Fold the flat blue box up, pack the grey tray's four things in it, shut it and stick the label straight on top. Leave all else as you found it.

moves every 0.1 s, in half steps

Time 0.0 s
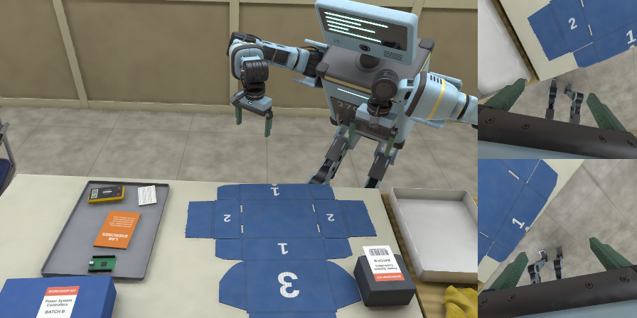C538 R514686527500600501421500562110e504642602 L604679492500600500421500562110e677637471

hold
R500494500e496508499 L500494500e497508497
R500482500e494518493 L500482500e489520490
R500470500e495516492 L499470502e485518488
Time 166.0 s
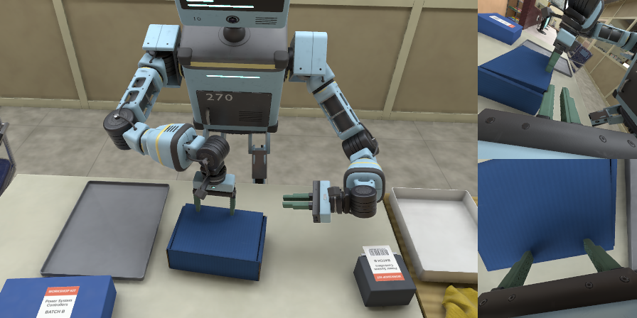C538 R484707449500600500401500514090e417659485 L534694445403519517512474596012e605692509

R501526503 L500502496500500500488
R502512501501502498500
R502496501500504500500e496492499
R497480501496506499460e490484498
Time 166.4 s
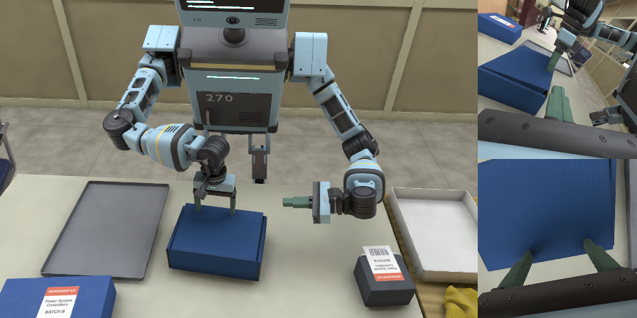C538 R484706449499600500401499516090e417658485 L534695445403519517512474596000e605692509

R473464503489502494460
R445460505484498490460
R427480507478498485460
R423500506472496483460 L498506499499500497500
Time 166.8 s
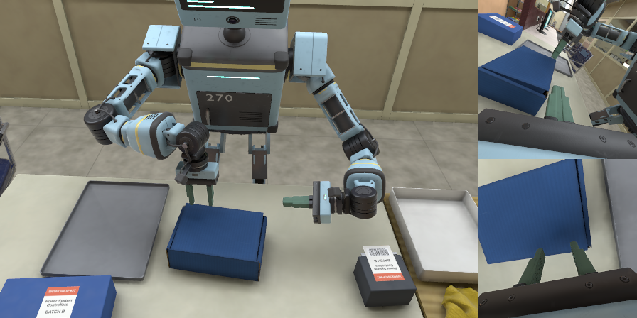C538 R472700450508599486402510515039e402657490 L534695445403519517512474596000e605692509

R423508508470496483460 L494526493495504490500
R423508506468496482468 L490548488491508479500
R425514507470496483500e401510585 L485558484488508474500
R433522507474496484500e416508584 L485558484488508474500
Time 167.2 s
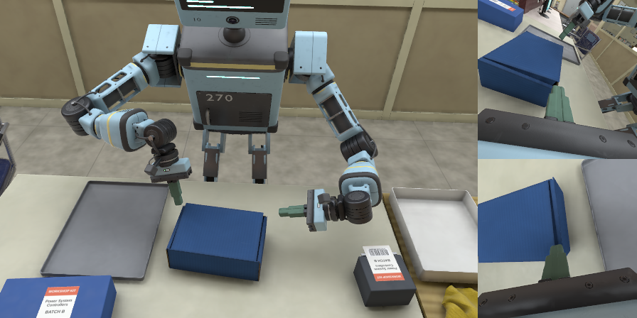C538 R456702452521591465404525507000e379660506 L531704442408535520513479597000e602690505

R460538504482498491500e450516560 L487558483488510474500
R489556500491498497500e486524527 L487558484490508475500
R506564496 L476554489492506480500
R507562498 L469546497494504487500
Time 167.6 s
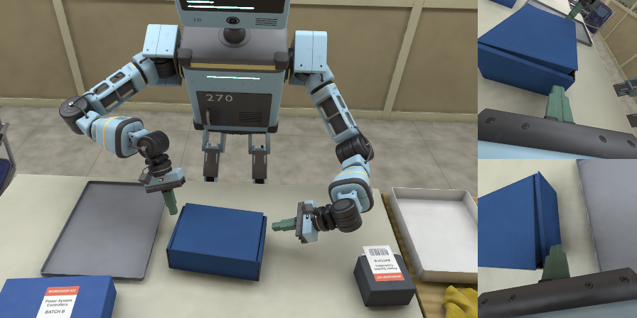C538 R453714452525588459404529504000e374665515 L527716440417550523517483597000e597689500

R504536500 L479522499
hold
L500502500
hold
hold
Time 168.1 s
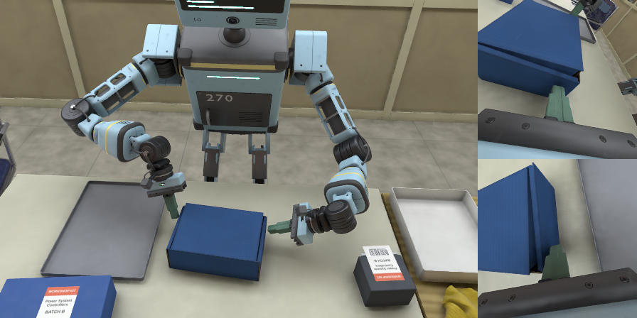C538 R453717452525588459404529504000e374667515 L525718439417552522516484597000e595690500

hold
L499500502
L500498504
hold
hold
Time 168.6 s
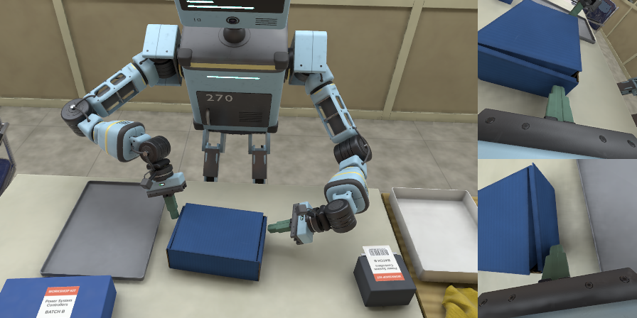C538 R454717452525588459404529504000e374667515 L525718440417552522516484597000e596690500

hold
R509502499500502500500 L496502500
R518502498 L491502501500502500500
R518502498 L490502503
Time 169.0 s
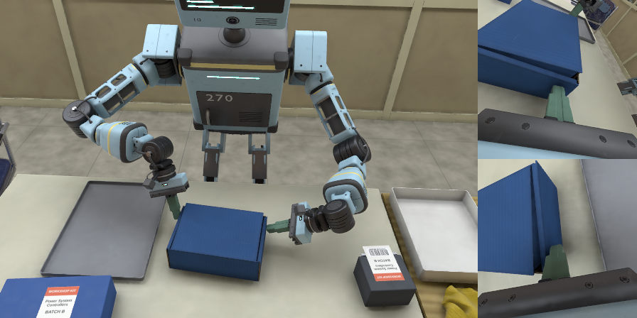C538 R456717452524588459404529505000e376668514 L524718440417552523517484597000e595690500

R511500498 L490500503
R509500499 L490500503
hold
hold
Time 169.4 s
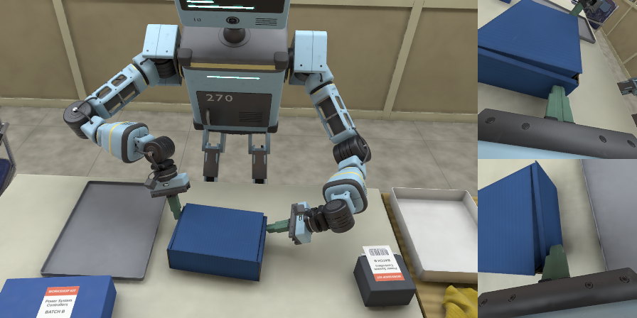C538 R456717452523588459404528506000e377668513 L524718440418552523517484597000e595690500

R508494496506498496500 L490494498506500500500
R507486494512498496500 L491486497511500498500
R508478490515500495500 L489480494515502499500
R506476489517500494500 L490478492518502498500
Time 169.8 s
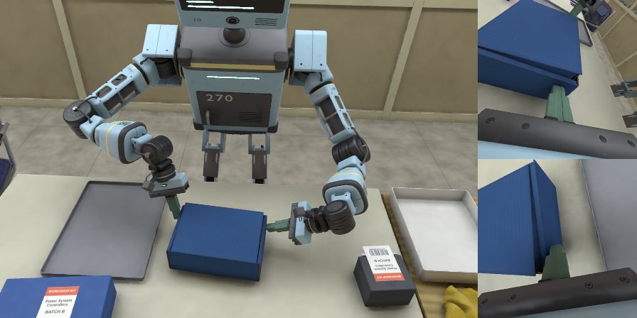C538 R456715450524591467404528509000e378666511 L524715439418551528517475595000e593688497

R507476488517498494500 L489478490518500498500
R507476488517498494500 L489478490518500498500
R507476488517498494500 L490480492518502498500
R507478488515498493500 L490480492518502498500
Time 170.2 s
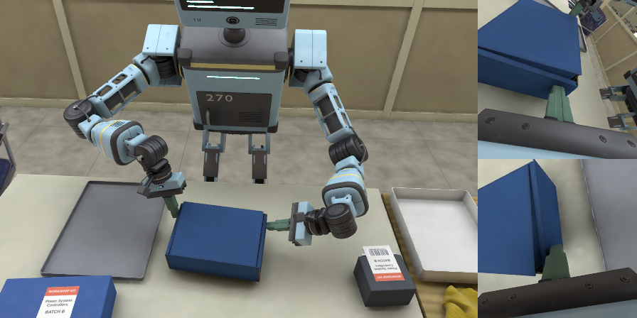C538 R455710448527594480405529512000e380663507 L523711436420549534516462591000e589684492

R506478485515500495500 L489482490516500497500
R506480485515500495500 L489482490516500497500
R505480487515498495500e515484482 L491484490515500499500
R507482488515498495500 L489486490515500499500
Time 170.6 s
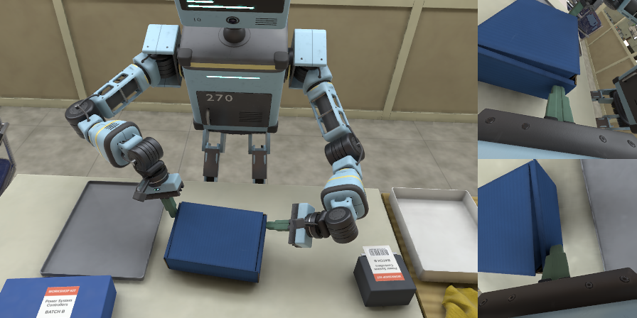C538 R455707445528595490406529515000e383661503 L523708434420546539515453587000e584679487

R507482488513500494500 L490486488513500499500
R505484487513500494500 L489486490513502499500
R506484485513500494500 L491486490513502499500
R505486487511498493500 L491488490513500499500
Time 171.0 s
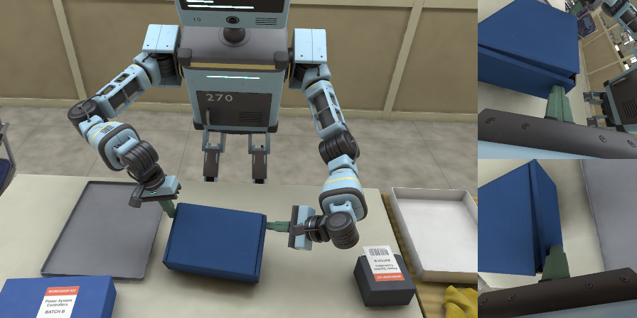C538 R454704442530595501406530519000e387659500 L522704431421543545515443581000e578674483

R507488492507498494500 L492492493
L492496499
hold
hold
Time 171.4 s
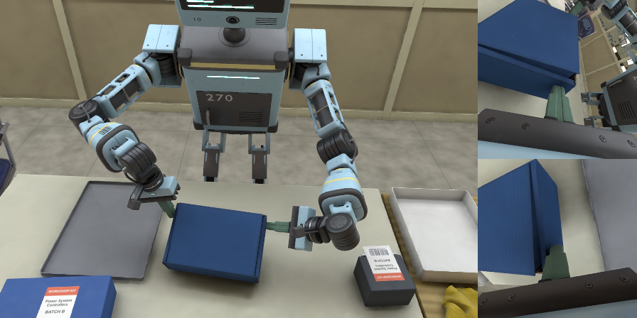C538 R454703441531595503407530519000e388659499 L522704431421542545514441579000e576672481

R507506509489500500500 L492510510490500503500
R510516519480500501500 L495520519482500504500
R512524526473500503500 L496526528475500506500e554546539
R514526526469500503500 L498528529470500506500
